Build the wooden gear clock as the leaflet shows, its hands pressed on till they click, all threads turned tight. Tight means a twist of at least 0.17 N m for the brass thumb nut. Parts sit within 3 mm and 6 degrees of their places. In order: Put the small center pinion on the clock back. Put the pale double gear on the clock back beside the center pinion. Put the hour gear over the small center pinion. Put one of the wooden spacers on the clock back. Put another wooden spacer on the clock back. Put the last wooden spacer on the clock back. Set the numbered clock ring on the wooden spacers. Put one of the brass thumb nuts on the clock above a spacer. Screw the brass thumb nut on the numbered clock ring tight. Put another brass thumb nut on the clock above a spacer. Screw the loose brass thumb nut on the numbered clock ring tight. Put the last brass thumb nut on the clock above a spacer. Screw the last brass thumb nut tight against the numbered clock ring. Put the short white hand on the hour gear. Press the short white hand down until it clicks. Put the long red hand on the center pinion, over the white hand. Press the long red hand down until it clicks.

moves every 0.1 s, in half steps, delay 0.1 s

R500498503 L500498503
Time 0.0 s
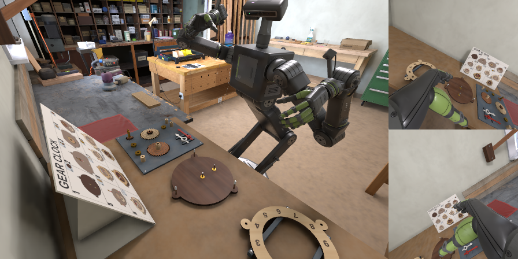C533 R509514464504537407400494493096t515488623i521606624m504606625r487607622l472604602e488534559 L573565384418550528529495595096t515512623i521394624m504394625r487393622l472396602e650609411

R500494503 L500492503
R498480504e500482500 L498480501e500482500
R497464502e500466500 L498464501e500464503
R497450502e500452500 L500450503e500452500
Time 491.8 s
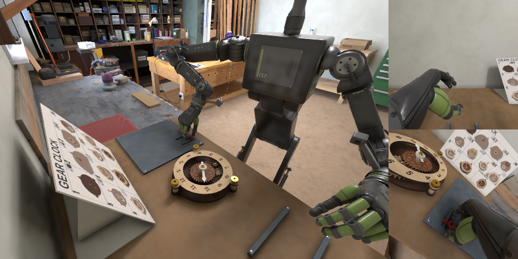C533 R498621422500600500428500430016t515525624i515569625m507543574r490540566l479539559e478549503 L563582300418557494535558574050t515485624i523421626m506421625r490459566l479461559e662598369

hold
Rt500505500i500496500
hold
Rt500505500i500496500
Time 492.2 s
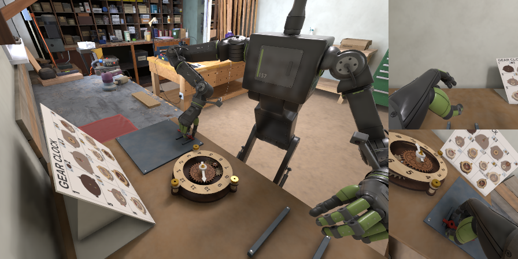C533 R498621422500600500428500430011t515528624i516566625m507543574r490540566l479539559e478549503 L563582300418557494535558574050t515485624i523421626m506421625r490459566l479461559e662598369

Rt500504500i500496500
Rt500504500i500496500
Rt500502500i500498500
Rt500503499i500496499
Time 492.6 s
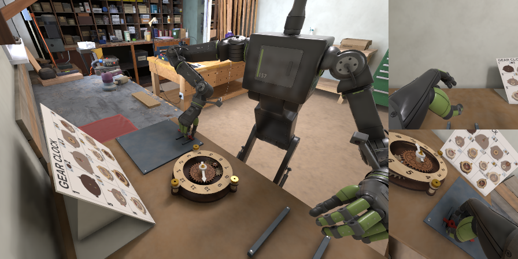C533 R498621422500600500428500430007t515531625i515563626m507543574r490540566l479539559e478549503 L563582300418557494535558574050t515485624i523421626m506421625r490459566l479461559e662598369

Rt500508497i501492497m500500497r500500497l500500498
R501498502t501511496i502489496
Rm500500497r500500497l501500497
Rm500500497r500500497
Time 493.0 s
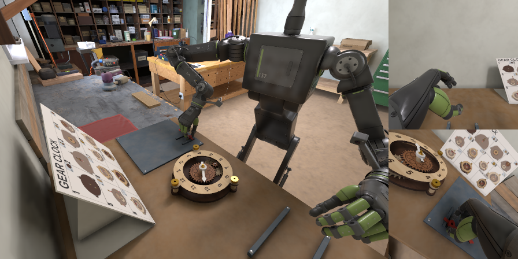C533 R498621422500600500428500430005t515532624i516562625m507544571r490540563l479539557e478549503 L563582300418557494535558574050t515485624i523421626m506421625r490459566l479461559e662598369

Rm500500497r500500497l501501498
Rt500507499i500494499m500500497r500500497l500500498
Rt500503499i500496499m500500497r500500497l500500498
Rm500500497r500501498l500501498
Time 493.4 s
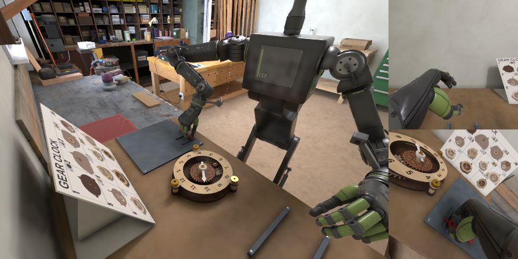C533 R498621422500600500428500430006t515532624i515563625m507544567r490540560l479540554e478549503 L563582300418557494535558574050t515485624i523421626m506421625r490459566l479461559e662598369

R501486502t500504499
R502464499500496500500m499500500
R503442488500490500500
R507424472500486500500e493464488
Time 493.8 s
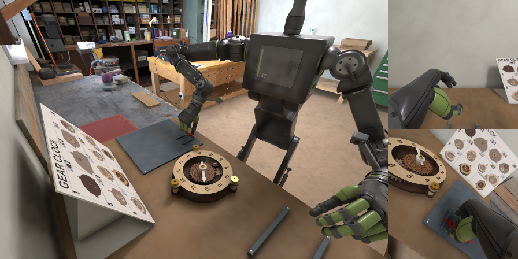C533 R498615421500600500431500428007t515531624i515562625m506544566r490541559l479541553e478546504 L563582300418557494535558574050t515485624i523421626m506421625r490459566l479461559e662598369

R514430448500482500500e489468456
R519450421500478503500e485478429
R523474403500478503500e489492404
R523490396498480501500e495494396
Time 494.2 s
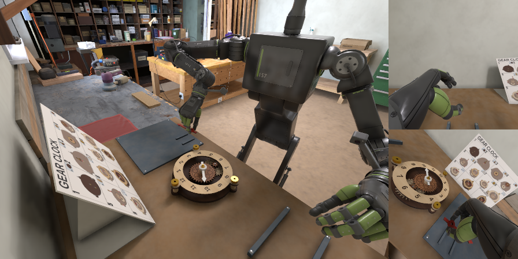C533 R501604405499600500442499419007t515531624i516562625m506544566r490541559l479541553e476541490 L563582300418557494535558574050t515485624i523421626m506421625r490459566l479461559e662598369

R524496398500480500500e504502398
R525496399498482501500t500505499r500501501l500500501e509502404
R525500399498482501500t501507499i501494499r500501500e514504408
R522498399498482501500t501508498i501493498m500501499r500501499l500500499e519498411
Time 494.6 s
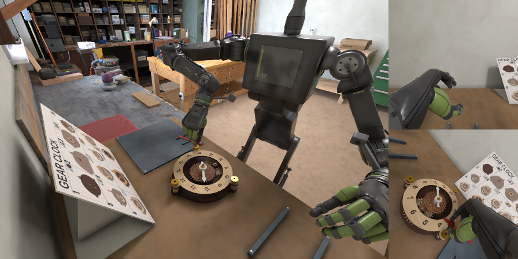C533 R506604383498600500454499411006t515532624i516563625m506544566r490542559l478541554e477541469 L563582300418557494535558574050t515485624i523421626m506421625r490459566l479461559e662598370

R521500407498480501500t501508498i501492498m500501498r499501498
R518506424498480501500t500509497i501490497m500501498r499501498l500501498
R512512452498482501500t500510497i501489497m500500498r500501498
R505512479497484502500
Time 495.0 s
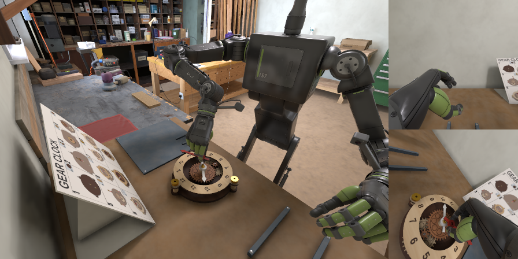C533 R510605367497600500465499406006t516532624i515562625m506545564r490543557l478542552e481541457 L563582300418557494535558574050t515485624i523421626m506421625r490459566l479461559e662598370

R499508498498490501500t500508498i501491498
R498504504t500504499i501495499
Rt500503499i501496499m500500501r500499501l501499501
Rm500500502r500499502
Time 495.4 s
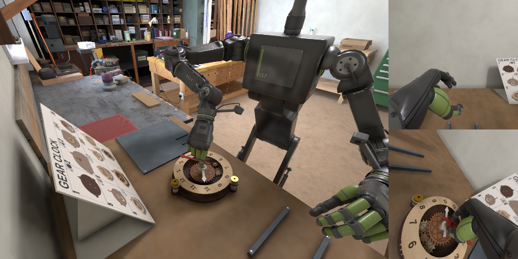C533 R510607365497600499471498404007t515532624i516563626m506545563r490543557l478542552e481542455 L563582300418557494535558574050t515485624i523421626m506421625r490459566l479461559e662598370

Rm500500503l501499502
R502498503500498503500
R502500503501496504500
R502502503502496506500
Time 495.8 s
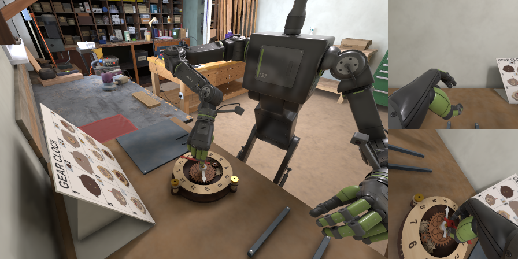C533 R510607365495600499472498404007t515532624i516563626m506544566r490542558l479541553e482542455 L563582300418557494535558574050t515485624i523421626m506421625r490459566l479461559e662598370

R502504503502496506500
R504502502501496504500
R502502503501498504500
hold
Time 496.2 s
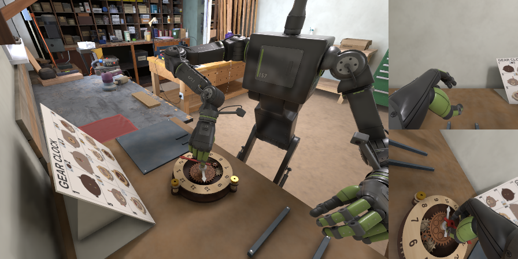C533 R511608365491600501475498403007t515532624i516563626m506544566r490542559l479541553e482542453 L563582300418557494535558574050t515485624i523421626m506421625r490459566l479461559e662598370

hold
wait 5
R498498501498500501500
R498500501497504502500
R498502501498506504500
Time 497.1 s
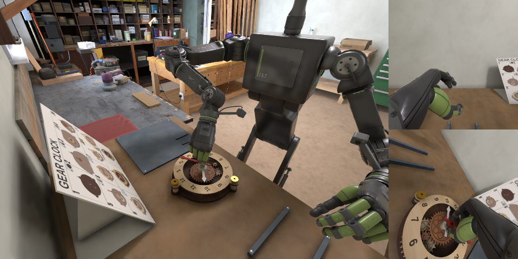C533 R510608365490600500474498403007t515532624i516563626m506544566r490542559l479541553e482543453 L563582300418557494535558574050t515485624i523421626m506421625r490459566l479461559e662598370

R501502502
R500502503
R500504503
R500504503
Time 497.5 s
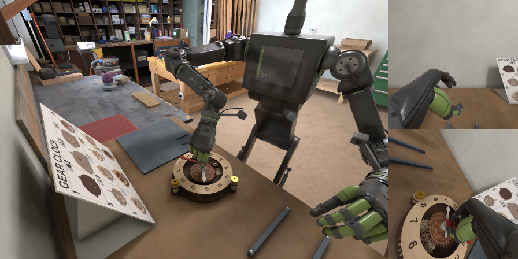C533 R510609365489599500472497404007t515532624i516563626m506544566r490542559l479541553e483544453 L563582300418557494535558574050t515485624i523421626m506421625r490459566l479461559e662598370

R501504504
R501504504
R500504503
R500502503
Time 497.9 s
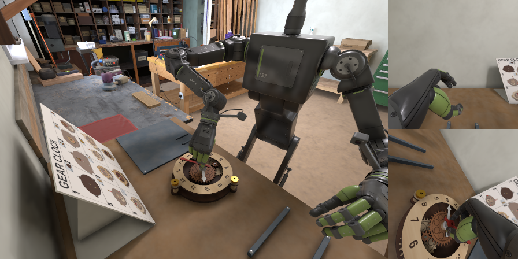C533 R510611365489599500472497404007t515531624i516563626m506544566r490542559l479541553e483544453 L563582300418557494535558574050t515485624i523421626m506421625r490459566l479461559e662598370

R501500502
hold
hold
R500498503
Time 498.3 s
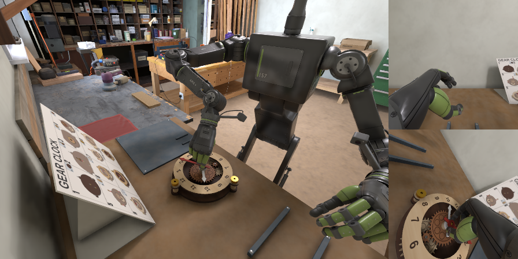C533 R510611365489599500472497404007t515531624i516563626m506544566r490542559l479541553e483545452 L563582300418557494535558574050t515485624i523421626m506421625r490459566l479461559e662598370

Rt501502499i500498499
Rt499500500i500499500
Rt500498500i500502500
Rt500496500i500504500
Rt500496500i500504500
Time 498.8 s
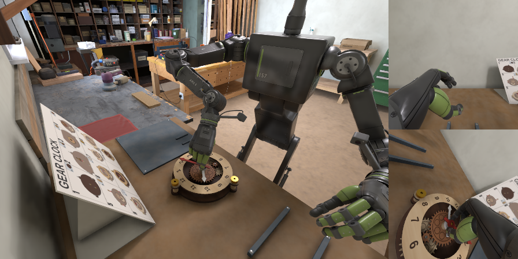C533 R510611365489599500472497404009t515530624i516564626m506545566r490542559l479541553e483545453 L563582300418557494535558574050t515485624i523421626m506421625r490459566l479461559e662598370

Ri500504500m500500502r500500502l500500502
Rt500498500m500498504r500499504
Ri499501500m500499504r500499504
R500494503499500496500m500500505r500499504l500500502
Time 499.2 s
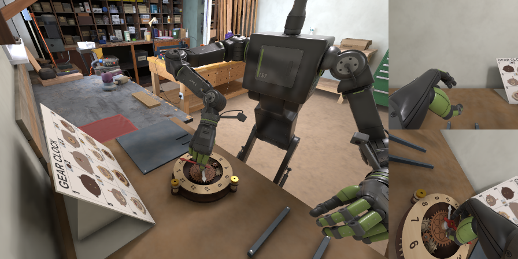C533 R510611365489599500472497404015t515526624i516568625m506543569r490541561l479541555e483545453 L563582300418557494535558574050t515485624i523421626m506421625r490459566l479461559e662598370

R500486503500500490500m500500502r500499503
R497480502499500486500m500500502r500500502l500500502
R497480502499500486500m500500502r500500502
R500486503500500490500l500500501e496488505
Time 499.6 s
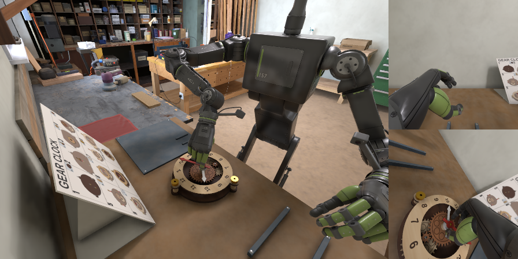C533 R510608365496600500472499404015t515526624i515569626m506543573r490541565l478540557e481543455 L563582300418557494535558574050t515485624i523421626m506421625r490459566l479461559e662598370

R500492503499500496500l500499501
hold
Rl501499502
Rt500504501i500494500
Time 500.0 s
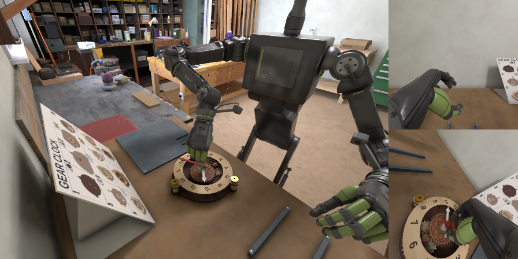C533 R510607365500600499472499404015t515526624i515569626m506543574r490540566l478539559e481542455 L563582300418557494535558574050t515485624i523421626m506421625r490459566l479461559e662598370

hold
Rt500504500i500494500
Rt500506500i501494500
Rt500506500i501494500
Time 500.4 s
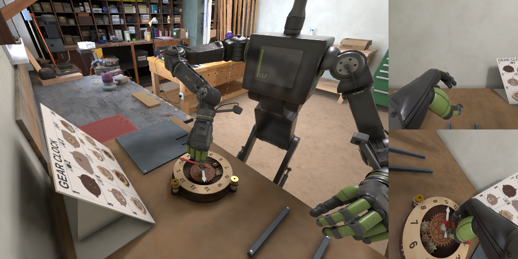C533 R510607365500600499472499404006t515531625i515562626m506543574r490540566l479539560e481542455 L563582300418557494535558574050t515485624i523421626m506421625r490459566l479461559e662598370

Rt500505500i501494500
Rt500506500i501494500
Rt500506500i501494500
Rt500506499i501495499
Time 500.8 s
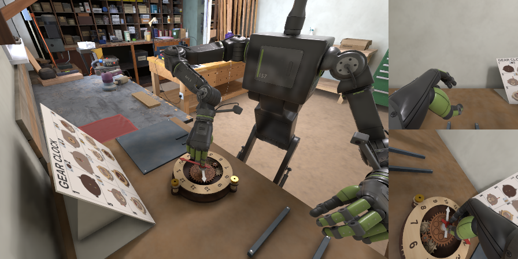C533 R510607365500600499472499404000t515537625i517555626m506543574r490540566l479539560e481542455 L563582300418557494535558574050t515485624i523421626m506421625r490459566l479461559e662598370

Rt500503499i500496499
Rt500507498i501492498m500500499r500500498l500500498
Rt500505498i500494498m500500497r500500497l500500497
hold
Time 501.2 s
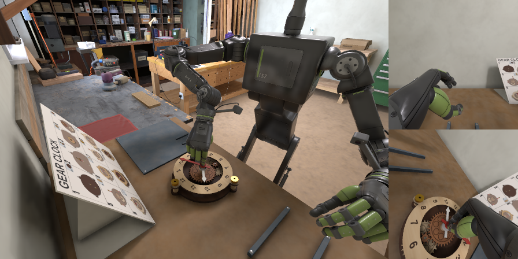C533 R510607365500600499472499404000t515540625i517550625m506543573r490540565l479539558e481542455 L563582300418557494535558574050t515485624i523421626m506421625r490459566l479461559e662598370

Rt500505499i500498499m500500497r500500497l500500498
Ri500499500m500500499r500500499l500500499
Rt500505499i501500500m500500501r500500501l500500501
Ri500501500m500500502l500500502
Rt501506498i501497499m500500501l500500501
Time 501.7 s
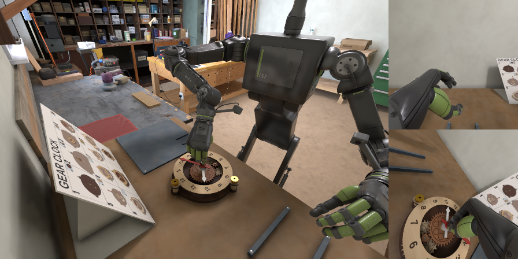C533 R510607365500600499472499404000t515540625i517551625m506543572r491540564l479539558e481542455 L563582300418557494535558574050t515485624i523421626m506421625r490459566l479461559e662598370

Rt500504499i499500500
Rt500503499i500501500m500500501r499500501l500500501
Rt500505498i500498499
Rt501506498i501496498m500500499r500500499l500500499
Rt500504499i501500500
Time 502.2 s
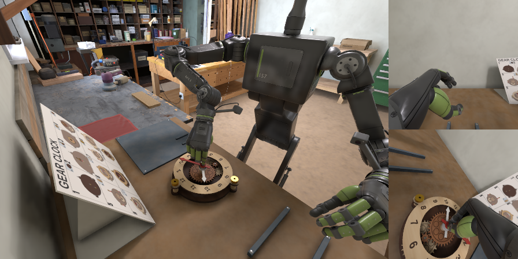C533 R510607365500600499472499404000t514539625i517550625m506543572r490540565l478539558e481542455 L563582300418557494535558574050t515485624i523421626m506421625r490459566l479461559e662598370

Rt500503499i500501500m500501500r501500500l501500500
Ri500502500m500500501r500500501
Rm500500502l500500501
Ri500501500r499500501l500500501
hold
hold
hold
hold
hold
hold
hold
hold
hold
hold
hold
hold
hold
Ri500502500
hold
hold
hold
hold
hold
hold
hold
hold
hold
Rt500503499
hold
hold
hold
hold
Rm500500499
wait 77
R498500501
R496500498
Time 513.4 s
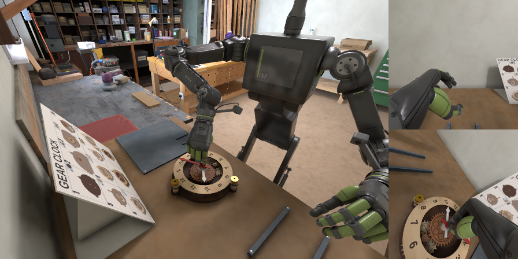C533 R510607365500600499472499404000t514539625i518550625m506544573r490540565l479539559e481542455 L563582300418557494535558574050t515485624i523421626m506421625r490459566l479461559e662598370

hold
hold
hold
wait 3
R500500503
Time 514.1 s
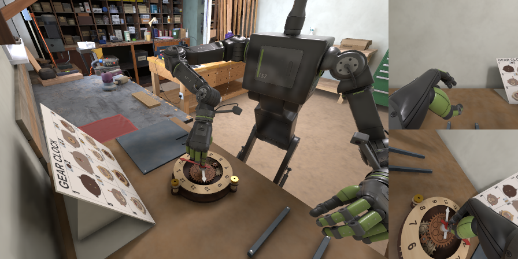C533 R510608364500600499472499404000t514539625i518550625m506544573r490540565l479539559e481542455 L563582300418557494535558574050t515485624i523421626m506421625r490459566l479461559e662598370

R500504503
R500510503
R500516503t500505498i500500499r500500499l500500499
R500518503m500500499
R500520503t501506498i501499499r500500498l500500498
R500522503t501508497i501497498m500500497r500501498l501501498
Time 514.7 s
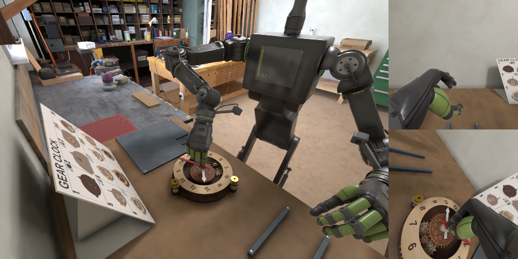C533 R510608364500600499472499404000t514539624i518549625m506544572r490540564l478539558e482543455 L564582300418557494535558574050t515485624i523421626m506421625r490459566l479461559e662598369

R499524506m500500497r500500497l501501498
Rt501509497i500497498m500500497r500500497l501501498
R498522504i501497498m500500497r500500497l500500498
Ri501498498m500500497r500500497l500500498
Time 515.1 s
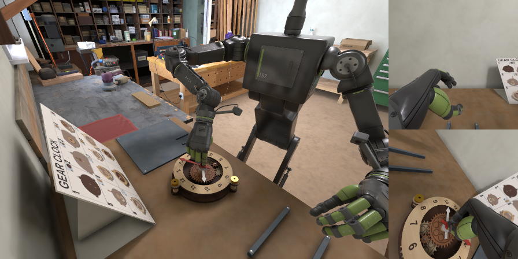C533 R510608364500600499472499404000t514539624i518548625m506544569r490540561l479540555e482543455 L564582300418557494535558574050t515485624i523421626m506421625r490459566l479461559e662598369

Ri501498498m500500497r500501497l500500498
Ri500498498m500500497l500501498
R498500501t502514494i501493495m500501498
R500498503t504530485i505478485m500501500r500501500
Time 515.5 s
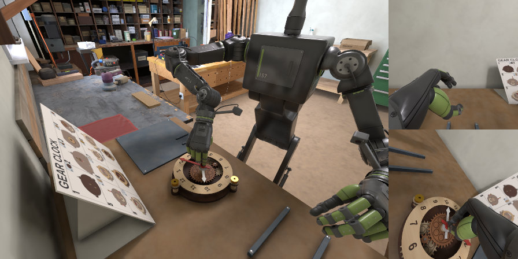C533 R510608364500600499472499404000t514539623i519548625m506544565r490541558l478541553e482543455 L564582300418557494535558574050t515485624i523421626m506421625r490459566l479461559e662598369

R501492502t505533481i504472479
R502468506t504512493i503486491m500499503r500500502l501500502
R500440507497502500500t505474505i500522506m500499507l501497503
R490422513492506499500t500448506i496555510m500498506r500499506l500499503
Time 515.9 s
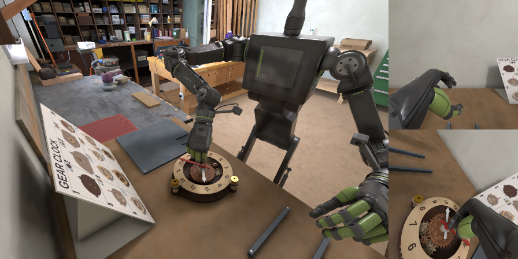C533 R510604364500600499472499404000t509550617i520537617m506544566r490542559l479541554e481540456 L563582300418557494535558574050t515485624i523421626m506421625r490459566l479461559e662598370

R477424522486510498500t501451505i497552509m500500506l501498503e484468542
R453446534479516498500t504471500i501534500m500500502r500499505l501499503
R434472549473520497500t504492500i501511499m500501502r500500502
R426488558472520496500i500502499r500500502l500500502
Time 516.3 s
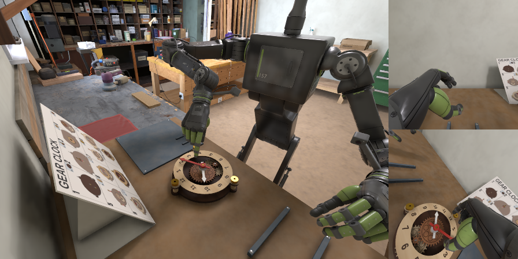C533 R503591369500599487463488408053t512500624i517593627m506543573r490540565l479538558e477538470 L564582300418557494535558574050t515485624i523421626m506421625r490459566l479461559e662598370

R424488559472520496500t501502500r500500501
R426490558470522497500t501502500i499498499
R427490556469522495500l500501501e505520598
R427490556472522496500t501501500i499499500e511514592
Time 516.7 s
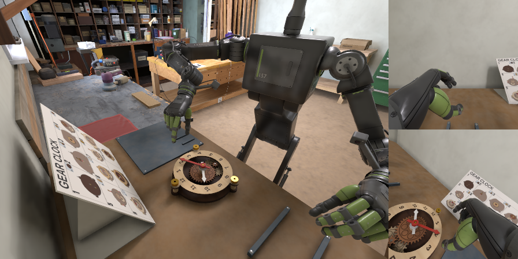C533 R487589380499594466449470419051t514502624i516592626m506544574r490540566l479538559e476543492 L563582300418557494535558574050t515485624i523421626m506421625r490459566l479461559e662598370

R426488555470522497500i499499500e515514588
R427492556470520497500e519512580
R427490556470520497500t500501501i500499500
R426490555472522496500i500499500
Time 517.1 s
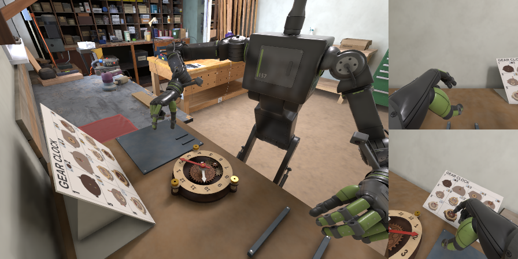C533 R470587392495585447437456436050t515503624i515591626m506544574r490540566l479539560e480545510 L563582300418557494535558574050t515485624i523421626m506421625r490459566l479461559e662598369

R428490554470522497500t500501500
R428490554470522497500i500499500
R428490554470522497500t500501500
R429490552470522497500
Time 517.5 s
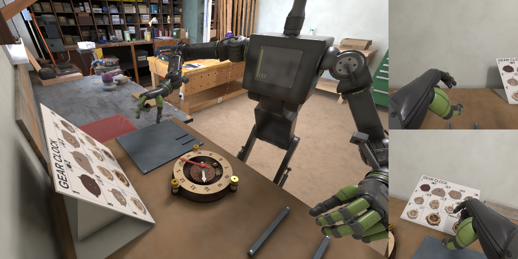C533 R454584403487572432427447458048t515504624i515590626m506544574r490540566l479539560e485547521 L563582300418557494535558574050t515485624i523421626m506421625r490459566l479461559e662598369

R435492550472520496500
R451492538478516497500
R468492524486510498500
R486494511493506500500
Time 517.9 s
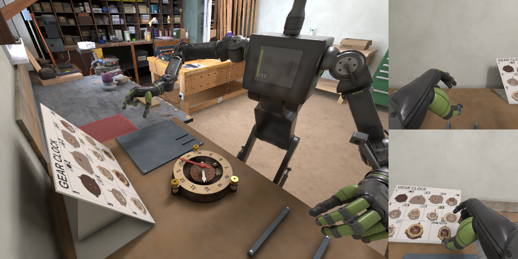C533 R441583412479559422421443477047t515504625i515590626m506544574r490540566l479539560e487547525 L563582300418557494535558574050t515485624i523421626m506421625r490459566l479461559e662598369

hold
R503498500
hold
hold
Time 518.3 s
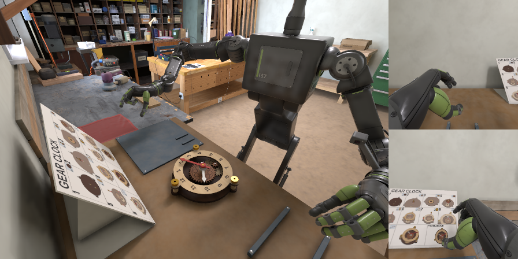C533 R440582412478558421421442480047t515504625i515590626m506544574r490540566l479539560e487548525 L563582300418557494535558574050t515485624i523421626m506421625r490459566l479461559e662598369

hold
hold
hold
hold
